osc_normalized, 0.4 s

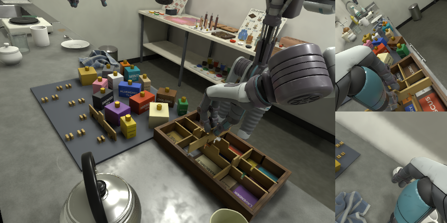R 591 -572 1163, 0 0 -100, 100 0 0, 119, tips 21 -14 152, 30 130 154, 6 130 155. L 622 243 999, 1 -9 -100, 0 100 -9, 0, tips 21 -47 153, 34 -67 154, 9 -68 154. Base. Camera 1030 478 1339, -57 -59 -56, -76 64 10

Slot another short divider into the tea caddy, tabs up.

[0.000, 0.000, 0.000, 0.000, 0.000, 0.000, -1.00, 0.000, 0.000, 0.000, 0.000, 0.000, 0.000, 0.000, 0.000, 0.000, -0.004, -0.014, -0.039, 0.021, 0.005, 0.034, 1.00, 0.000, 0.000, 0.000, 0.000, 0.000, 0.000, 0.000, 0.000, 0.000, 0.000, 0.000, 0.000]
